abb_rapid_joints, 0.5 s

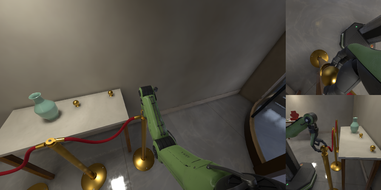R joints 35 0 81 -114 165, 599 -175 945, 61 16 -78, -75 -21 -63, 47, tips 15 15 125, 24 77 125, 6 77 126, -11 43 56. Torso joints 785. Base. Camera 130 -24 1547, 71 -21 -67, -28 -96 0
MoveAbsJ [34.6,-0.1,81.3,-114.1,165.0], vmax, fine, tool0;
g_MoveTo 46.9;
Set_thumb [15.4,15.1,124.7];
Set_index [23.7,76.8,125.4];
Set_middle [5.5,77.1,125.6];
Set_ring [-10.7,42.8,55.5];
Set_torso [784.5];
Set_base [0.0,0.0,0.0];

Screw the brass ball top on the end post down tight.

MoveAbsJ [38.6,3.1,74.5,-113.0,106.6], vmax, fine, tool0;
g_MoveTo 59.3;
Set_thumb [14.7,9.3,124.6];
Set_index [23.7,84.2,125.3];
Set_middle [5.5,82.3,125.5];
Set_ring [-10.7,42.1,61.8];
